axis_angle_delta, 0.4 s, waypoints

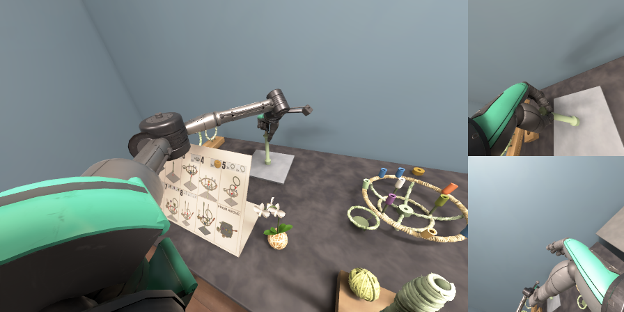R 471 -223 535, 12 99 4, 99 -12 -5, 96, tips 15 -12 123, 21 106 124, 4 106 125, -13 107 122, -28 104 102. L 639 466 156, -7 19 -98, -72 -69 -8, 3, tips 16 -36 124, 22 -50 122, 7 -59 124, -10 -43 56, -22 -42 51. Base. Head 48 28. Camera 152 68 521, 48 66 -57, 73 -67 -15

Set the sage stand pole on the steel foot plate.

right position: 0.0 0.0 0.0
left position: -0.5 0.1 0.1; rotation: -0.01 0.00 -1.00 45.7; gripper: 0.0; thumb: -0.2 -1.2 -0.4; index: 0.0 -0.1 0.0; middle: -0.2 1.1 -0.6; ring: 0.0 0.0 0.0; little: 0.0 0.0 0.0
base: 0.0 0.0 0.0
head: -0.1 0.0
